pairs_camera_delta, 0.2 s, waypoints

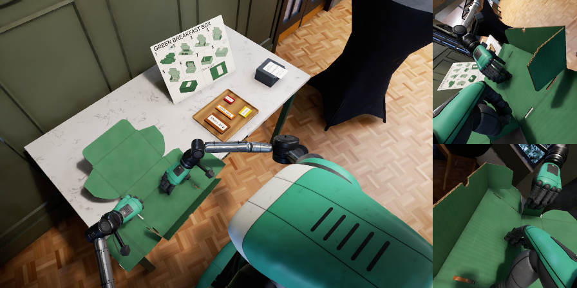R -160 175 1147, -10 47 88, -77 52 -37, 87, tips 11 -4 124, 20 99 125, 4 97 125, -13 98 122, -28 98 105. L -311 253 1043, -20 21 96, -74 61 -28, 0, tips 12 -41 122, 20 -53 126, 5 -52 125, -13 -51 122, -29 -51 110. Base. Camera 1864, 3 -53 -85

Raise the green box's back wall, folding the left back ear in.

R: position x=+0 y=+3 z=+8 rotation rx=-1.2 ry=-0.3 rz=+0.2 grip=-4 thumb thumb_x=+4 thumb_y=+2 thumb_z=+1 index index_x=+0 index_y=-2 index_z=+1 middle middle_x=+0 middle_y=-1 middle_z=+0 ring ring_x=+0 ring_y=+0 ring_z=+0 | L: position x=-2 y=+6 z=+9 rotation rx=-2.9 ry=-0.8 rz=-0.2 grip=+1 thumb thumb_x=+8 thumb_y=-31 thumb_z=-17 index index_x=-1 index_y=+22 index_z=-11 middle middle_x=+0 middle_y=+9 middle_z=-5 ring ring_x=+1 ring_y=+6 ring_z=-3 little little_x=+2 little_y=+4 little_z=-1 | base forward=+0 left=+0 turn_left=+0.0
